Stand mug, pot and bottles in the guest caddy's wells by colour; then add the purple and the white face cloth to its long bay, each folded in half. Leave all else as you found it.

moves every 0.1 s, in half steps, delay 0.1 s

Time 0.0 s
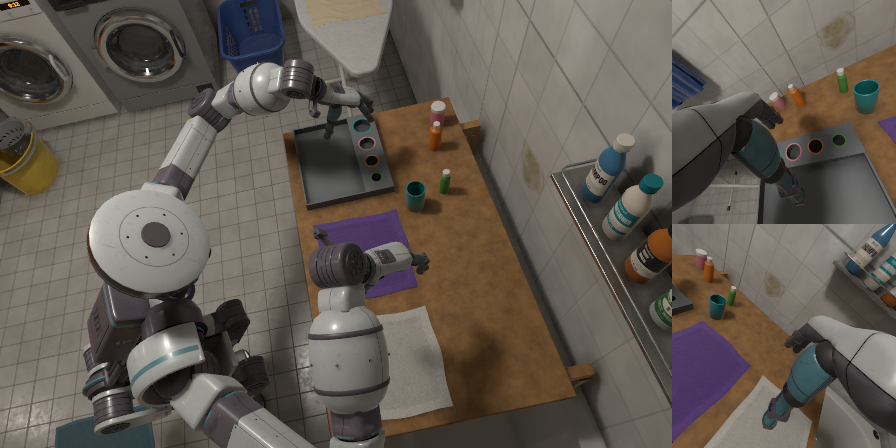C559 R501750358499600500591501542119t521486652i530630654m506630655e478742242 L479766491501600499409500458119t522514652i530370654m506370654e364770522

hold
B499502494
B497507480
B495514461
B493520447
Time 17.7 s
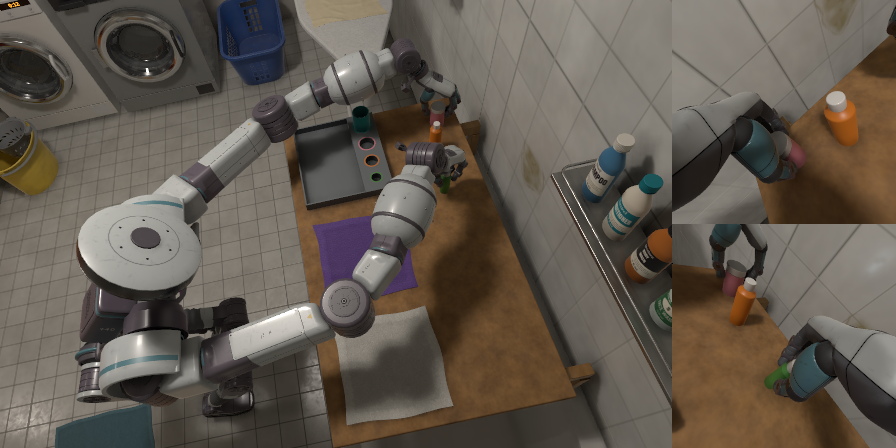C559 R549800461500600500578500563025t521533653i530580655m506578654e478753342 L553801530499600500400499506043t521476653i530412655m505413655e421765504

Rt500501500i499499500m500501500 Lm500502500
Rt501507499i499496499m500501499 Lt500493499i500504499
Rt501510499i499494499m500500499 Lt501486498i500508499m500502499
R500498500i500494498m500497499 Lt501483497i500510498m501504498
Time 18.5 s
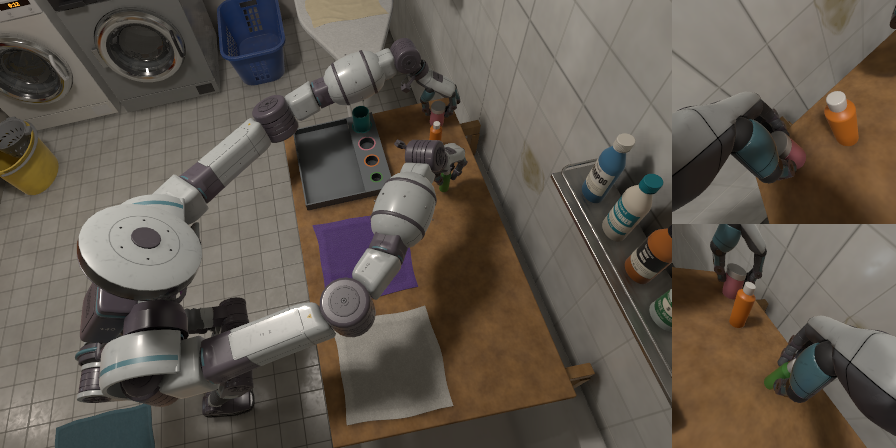C559 R548796461500600500578500563022t521535653i530578654m506577654e478751341 L553801530499600500400499506040t521474653i530413654m506414654e421765504

R418460521t501512498 L467452485500504500500
R408470522t501513497i500491498 L440456476500508500500e433494551
R401480525t501514496m500496498 L417464472500510500500
R400486524i499490497m500495498 L408472467498510499500
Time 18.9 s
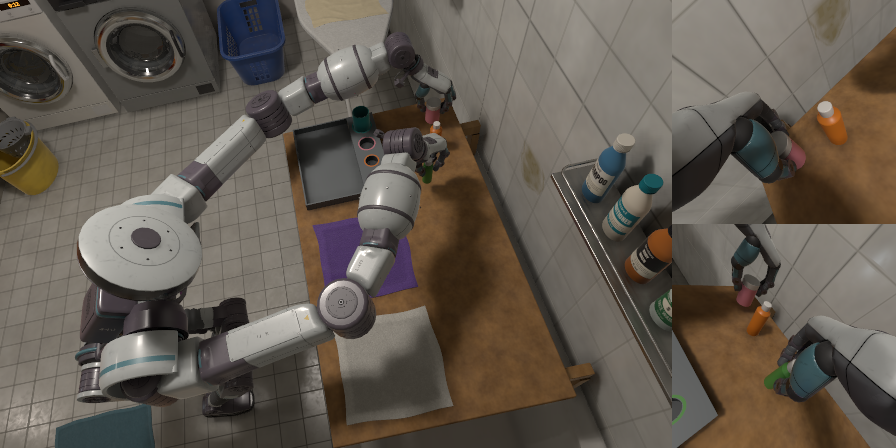C559 R532788465500600500578500563021t521535653i530578655m506576654e477745338 L547793527500600501400500510040t521474653i530413655m505415654e413764509

R400492524 L404480462497512501500
R402498523 L404484462497512501500e407504547
R407502524 L401490462498510503500e408500541
R415506522 L401492462496510502500e407502535
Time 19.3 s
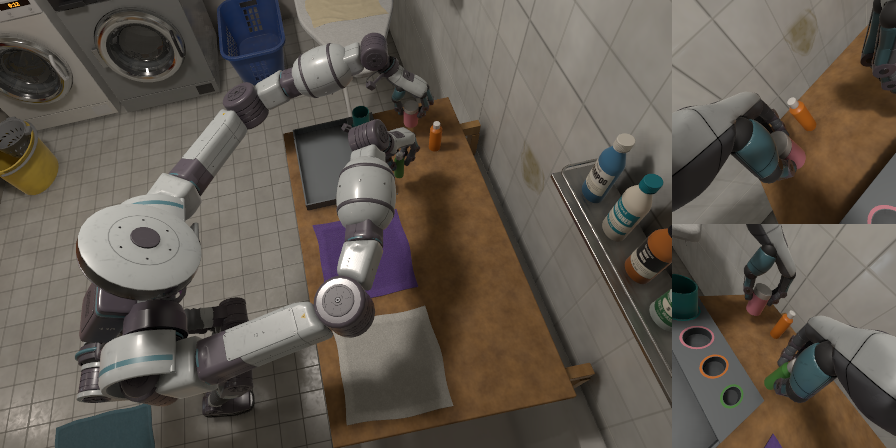C559 R508786470500600500578500563021t521535653i530578655m505576654e476740339 L524788519501600501402500519040t521474653i530413655m505415654e388765524

R434510517 L402496461497512501500e414502531
R459514511 L404498462497512501500e415500526
R484510504 L408504464498510503500e418500521
R496504500 L415506466498510503500e425498516
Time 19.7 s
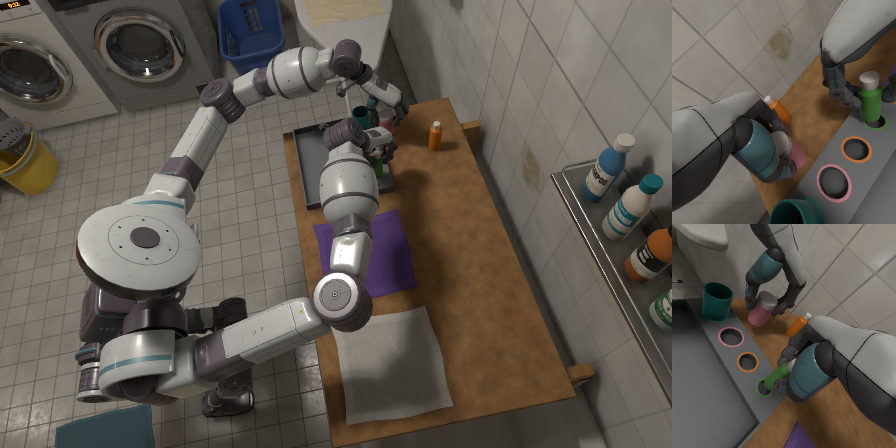C559 R496788473500600500578500563021t521535653i530578655m505576654e476740341 L506787512501600501403501525040t521474653i530413655m505415654e373766528

L435510476496508502500e440498511
R500500500 L458514484
L479510492499502502500
L495504497499502502500
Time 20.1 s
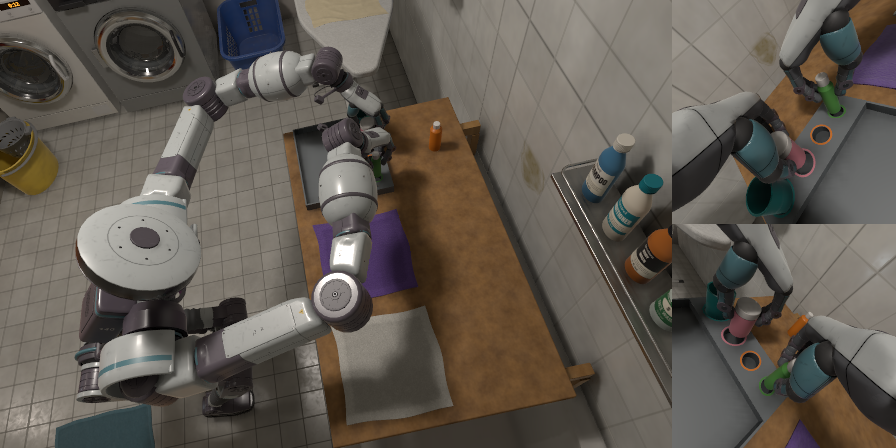C559 R496788473500600500578500563021t521535653i530578655m505576654e476740341 L492789506500600501405500530040t521474653i530413655m505415654e360765531

L501500498
hold
hold
L498506499
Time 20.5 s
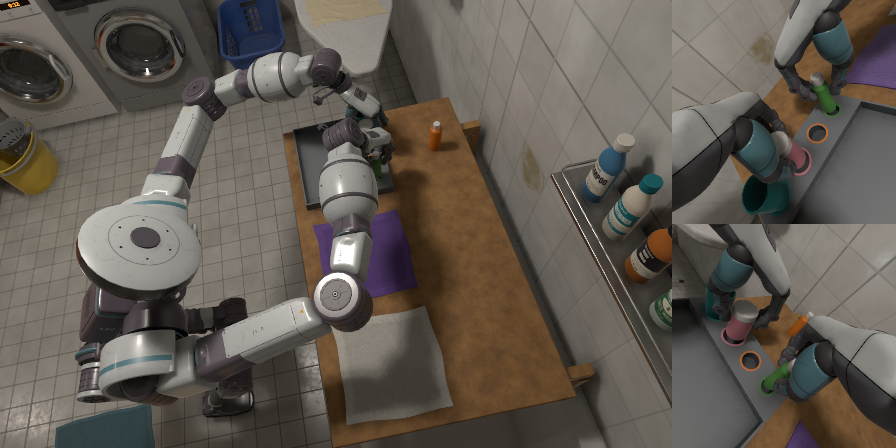C559 R496788473500600500578500563021t521535653i530578655m505576654e476740341 L491789506500600500405500531040t521474653i530413655m505415654e360765531

L497514498
L498522499
L500526500
L500530500
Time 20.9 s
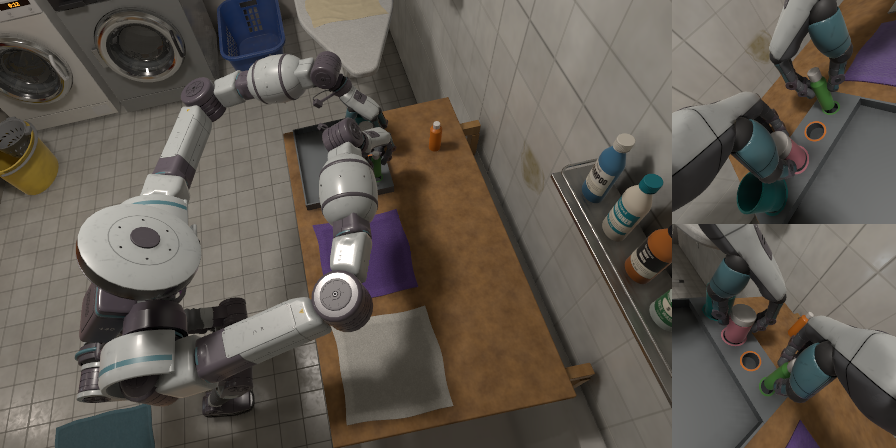C559 R496788474500600500578500563021t521535653i530578655m505576654e476740341 L491793506500600500405500531040t521474653i530413655m505415654e359766531

L500530500
L498528499
L497520501
L500510500
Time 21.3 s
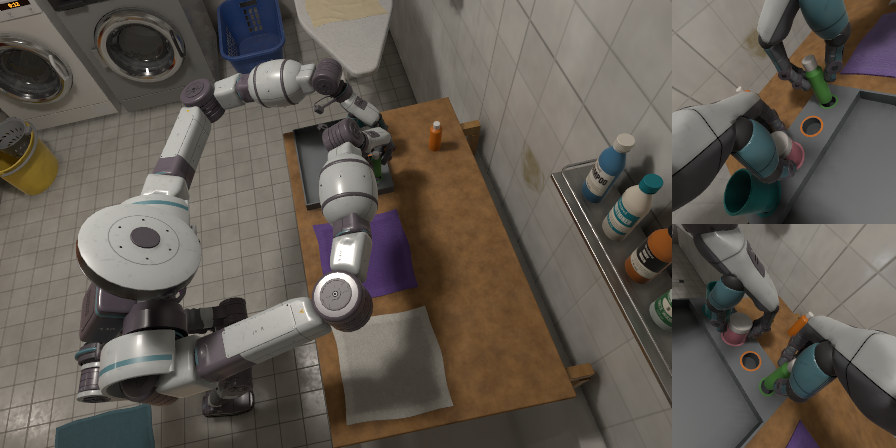C559 R496788474500600500578500563021t521535653i530578655m505576654e476740341 L491799506499600500405499531040t521474653i530413655m505415654e357767531

L500504500
hold
hold
R499502497 L500500500t500492499i500505499m500502499
R499504497 L500496500t501500500i500501500m500501500
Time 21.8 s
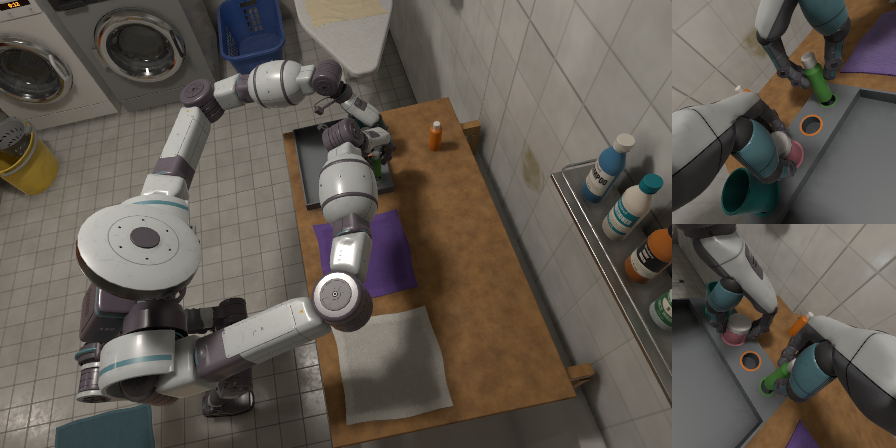C559 R496788473500600500578500563021t521535653i530578655m505576654e476740341 L491799506500600500405500531040t521475653i530414655m505415654e357767531

R500504496 Lt500501500i500499500m500499500
R498504496 L500492500
R498512496 L500476500t500500499i500499500m500499500
R498522499 L504456500t500501500i500499500m500498500
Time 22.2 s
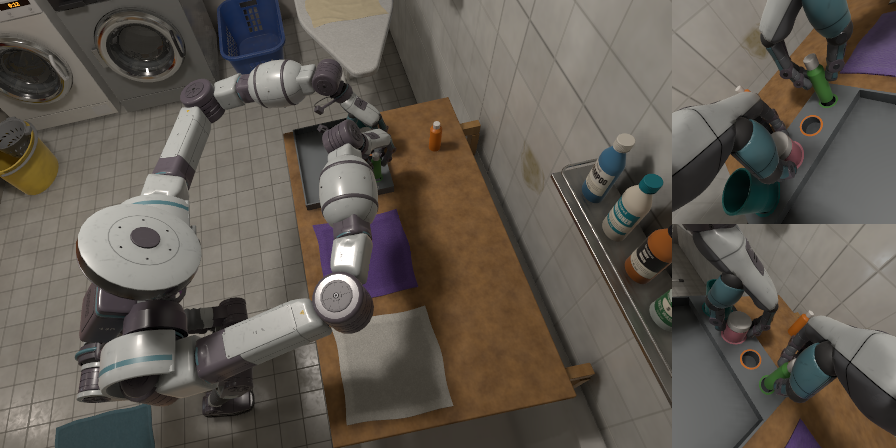C559 R496789473500600500578500563021t521535653i530578655m505576654e476740340 L491799506499600500405500531043t521477653i530412655m505414655e357767531

R500530500 L522444499t500505500i500495500m500495500
R500530500 L544444496t500508500i500491500m500490500e556488491
R500528500 L573452494t500509500i500489500m501488500e584490484
R501522498 L596458494t500506500e608490475
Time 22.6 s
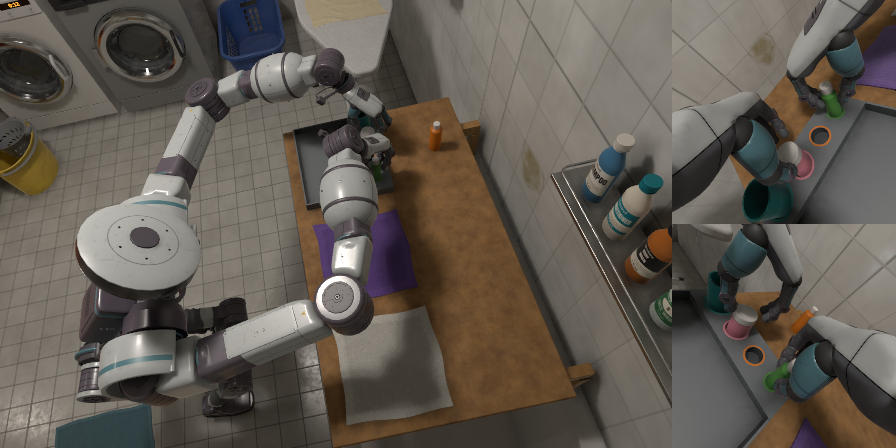C559 R495795473500600499578500563021t521535653i530578655m505576654e477743340 L495788506500600500405500531053t521481653i530407655m505408655e364766530

R500514500t500511497i500492498m501497499 L610468495t500502500e617490467
Rt499509498i500493498 L612472495t500499500
Rm501498499 L612478495
Rt500511497m500497499 L612484495
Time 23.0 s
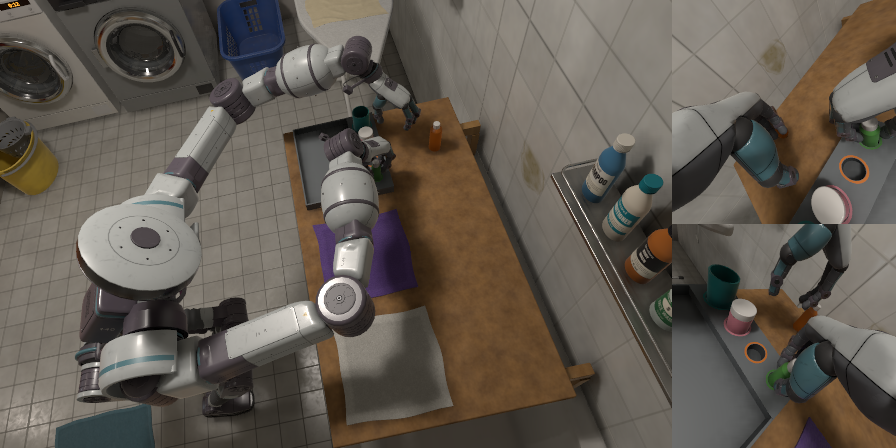C559 R495798473500600500578500563021t521535653i530578655m506576654e477745340 L517780504499600499405499531066t521486653i530400655m506400655e388764524

Rt501510498 L612488495e606480442
Rt501512497 L604494494e596478441
Rt501513497i499492498 L581502497e569488450
Rt502514497i499491498m501496499 L554512499e545496466
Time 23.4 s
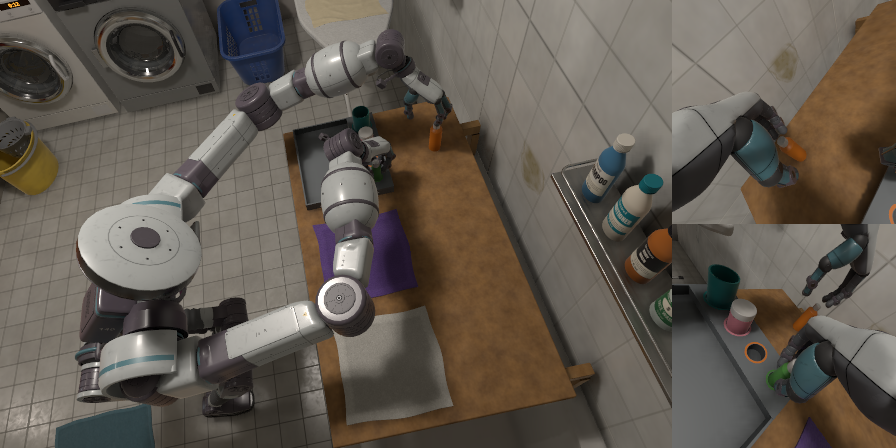C559 R495798472500600499578500563021t520535653i530577654m506576654e477744340 L542777503499600499405499531065t521485653i530400655m506399655e414759509

Rt501510498i500494498m500497499 L527510502
Rt501511498i500493498
Rt501513497i500492498m500496499
Rt502515496i499491497
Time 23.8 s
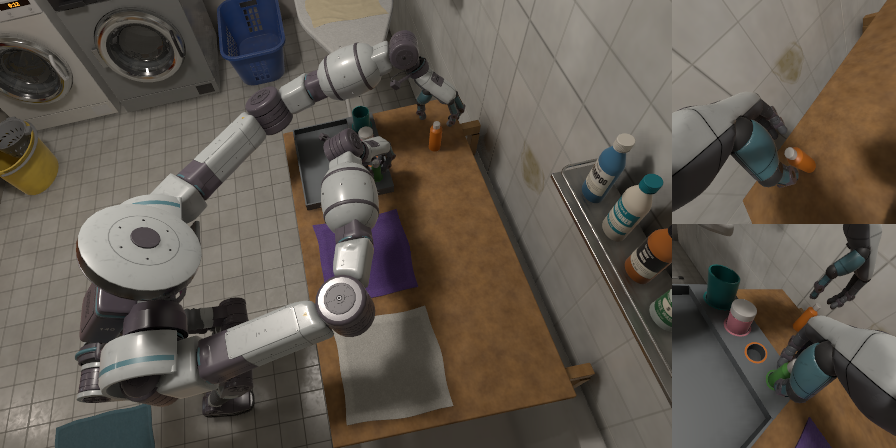C559 R495798473500600500578500563021t520535653i530577655m506576654e477745340 L547778503499600500405499531065t521485653i530400655m506399655e417759507

Rt501511497i499493498m501497499 L500506500t500498500i500502500m500502500
R502500501t500503499i500498499m500499499 L502524501t500494500i500505500m500505500
R502496501t500499500i501500500m500501500 L502544501i500505500m500505500
Ri500501500 L502558501t500495500i500505500m500505500
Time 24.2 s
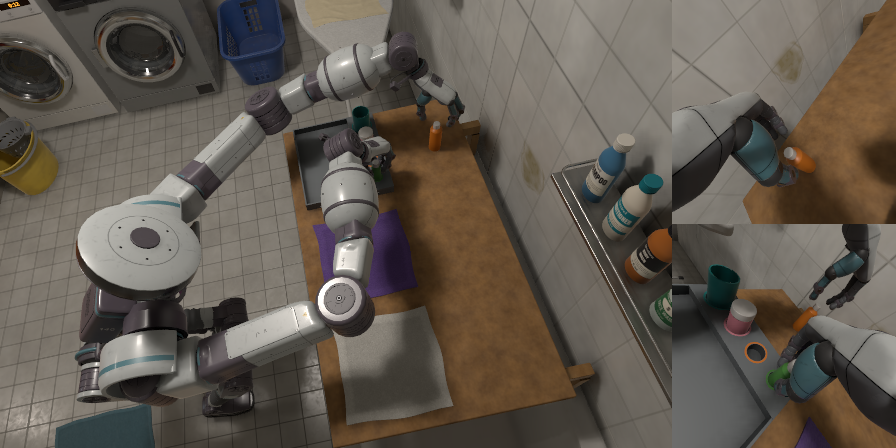C559 R495797473500600500578500563022t520535653i530578655m506576654e477745340 L547780503500600500405500531061t521483653i530402655m506402655e417760507

R500492500t500499500i500501500m500501500 L499562502t500496500i500505500m500505500
R500476500t500499500i500501500m500501500 L499556502i500505500m500505500
R498456499t500497500i500503500m500503500 L499546502t500497500i500506500m500505500e491516507
R499442495t501493500i500507500m500509500 L500526500t500496500i500506500m500505500
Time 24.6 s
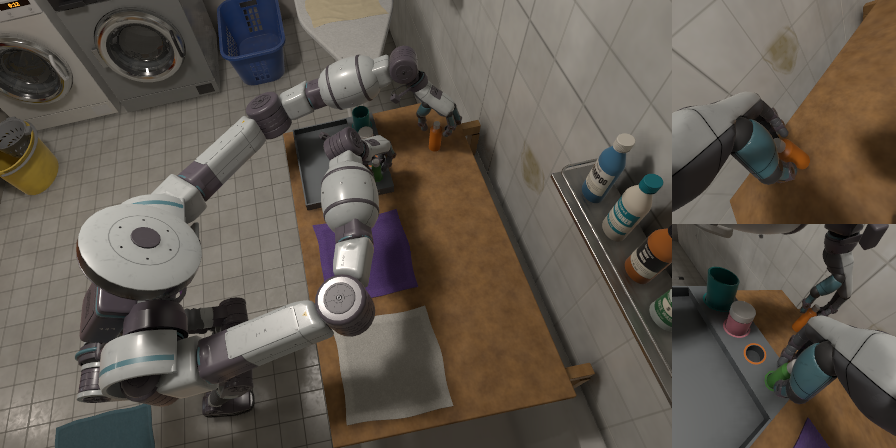C559 R496795473500600500578500563026t520533653i530579655m506578654e477743340 L548793503499600500405499531049t521478653i530408655m506408655e415767508

R498440485500504500500t501492500i500510500m500512500 Lt500496500i500506500m500505500
R496454456500508500500t501493500i500509500m500511500 Lt500496500i500506500m500505500
R493476426500512500500t501497500m500506500 L501500498t500496500i500506500m500505500
R493494405502516501500 Lt500496500i500506500m500505500
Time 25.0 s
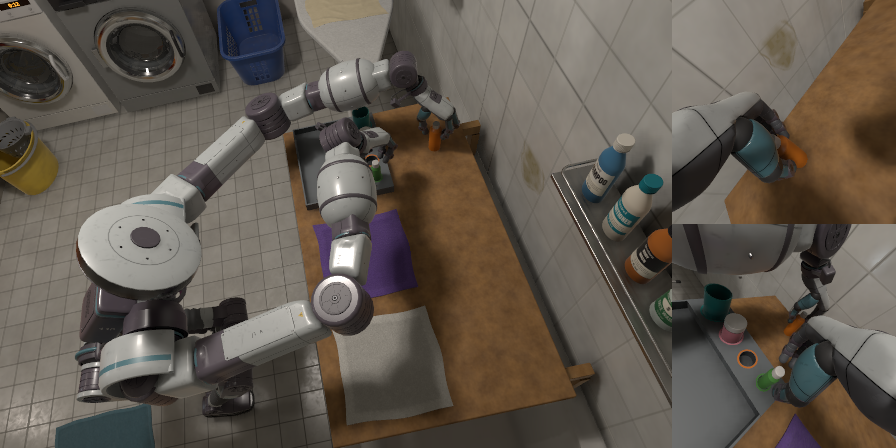C559 R495784466500600500580500560046t521524653i530590655m506591654e477736332 L548796503500600500405500531037t521473653i530416655m506415655e414767509

R491506394502516501500 Lt500501500i500501500m500505500
R490516392499516502500 Lt500501500m500505500
R490522392497518501500 Lm500505500
R490526392497518501500 Lt500495499i500505499m500500499
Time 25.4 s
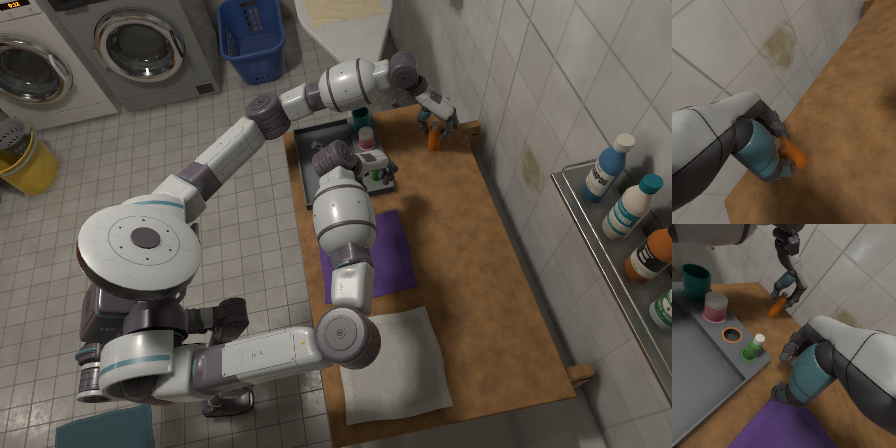C559 R493785444501600501587499550047t521524653i530591655m506592655e480736312 L548796503500600500405500531034t521474653i530418655m506421655e414767509

R490528392499518502500 Lt501489498i500508498m500501498
R490530392498518503500 Lt501484497i500510497m500503498
R489530393498516503500 Lt501489498i500507498m500503499
R491532394499516502500
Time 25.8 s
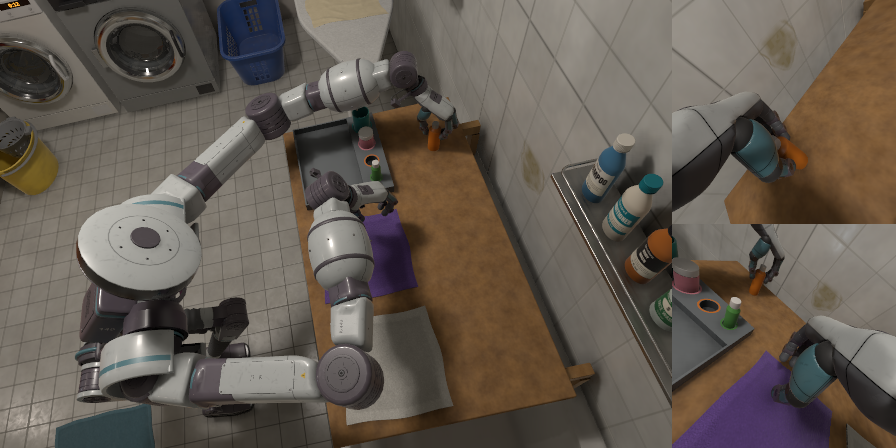C559 R491790424500600501592499539047t521524653i530591655m506592655e480738298 L548796503500600500405500531031t521472653i530420655m506421654e414767509

R491534394497518501500e488512411 L498496499
R489536393497518501500e483508415 L497480498
R490538396497518501500 L490462497
R489540401499516502500 L467450490t501489498i499508498
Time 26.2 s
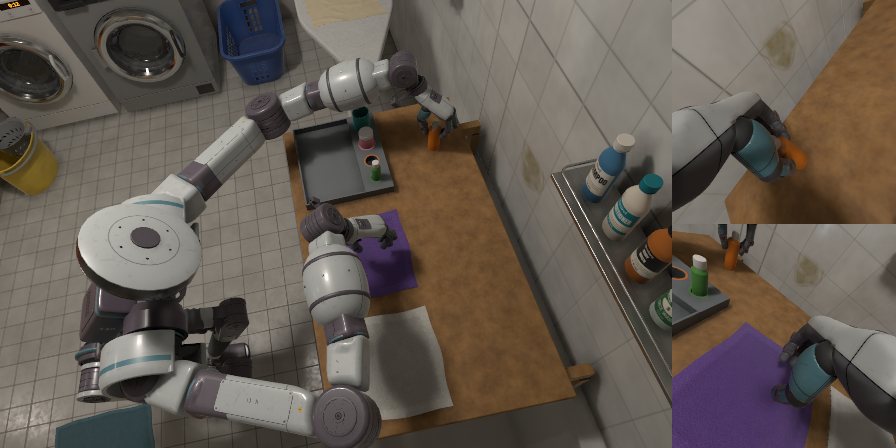C559 R489797402501600501596499528047t521524653i530591655m506592655e477741279 L547795503500600500405500531031t521472653i530419655m506421654e414767509

R490540411499514502500 L439452482t501490498i499507498
R491534432499512502500 L416460478t501488498i499508498
R493526456497508501500 L404468473t501487498i500509498m500504499e418496549
R498516480497504501500 L400480473t501485498i500510498e412498546
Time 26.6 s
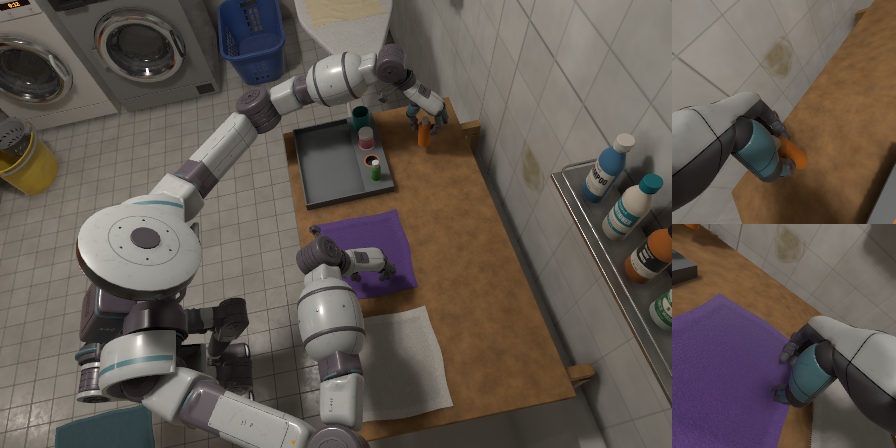C559 R487804383500600501599500517047t521524653i530591655m506592655e472746263 L536785499500600501405500531031t521472653i530419655m506421654e405765515

L400486473e413498541
L399490470e413498537
L399496470i499511497e413500532
L403500471e416500527
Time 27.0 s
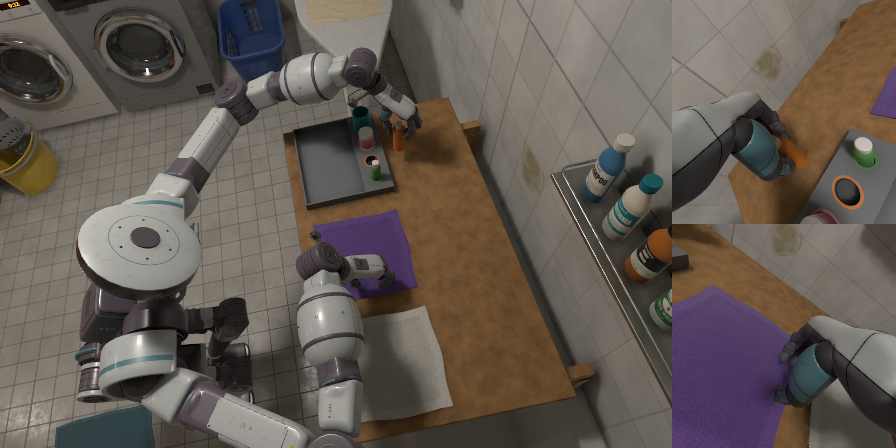C559 R487807381500600500599500515047t521524653i530591655m506592655e472747261 L512782492501600501405500531030t521471654i530419655m506421654e381764526

L412504476
L434510482
L458514489
L481512493
